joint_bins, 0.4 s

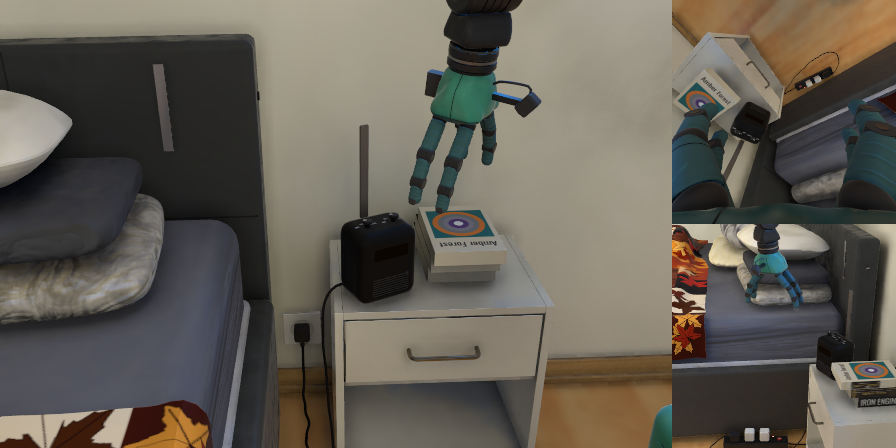R joints 69 30 92 1 51 -127, 258 -496 303, 7 -11 -99, 55 84 -6, 126, tips 18 -80 142, 18 79 144, -18 79 144, -18 -79 144. Torso joints 470. Camera 440 347 638, -3 -90 -43, -100 4 -1

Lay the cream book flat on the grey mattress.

142 145 115 127 112 167 255 128 127 128 128 128 128 128 128 128 128 128 128 128
